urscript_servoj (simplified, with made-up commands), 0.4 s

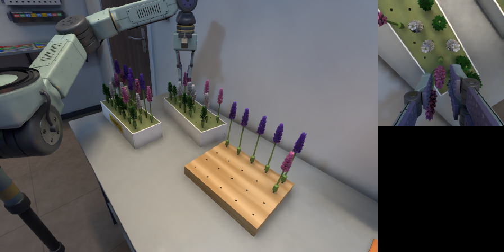R joints -60 108 77 83 73 105 102, 748 153 204, 0 0 -100, -78 63 0, 23. Torso joints 613. Base. Camera 297 -447 461, 51 64 -56, 79 -61 2
servoj([-1.0545, 1.8803, 1.3399, 1.4493, 1.2826, 1.8265, 1.7848])
rq_move(205)
set_torso([0.613])
set_base([0.000, 0.000, 0.0000])

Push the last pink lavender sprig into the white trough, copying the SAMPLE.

servoj([-1.0299, 1.9307, 1.3095, 1.3810, 1.2515, 1.8788, 1.8045])
